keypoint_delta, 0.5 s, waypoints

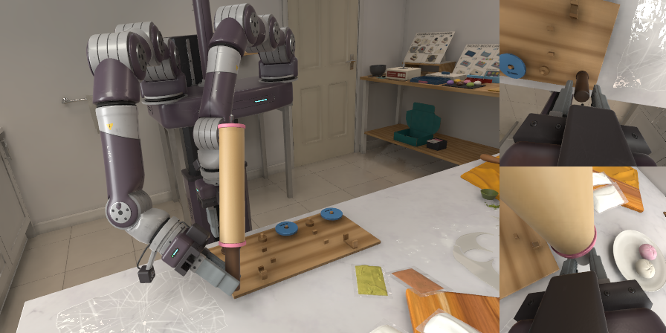R -70 408 475, 76 60 -24, 1 -38 -92, 26. L -94 410 661, 0 100 0, -92 0 -39, 38. Base. Camera 1387, -3 37 93, 100 9 0

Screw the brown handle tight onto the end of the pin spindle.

R500499501500490476500510523 L501520500498500500498500500 B500500500
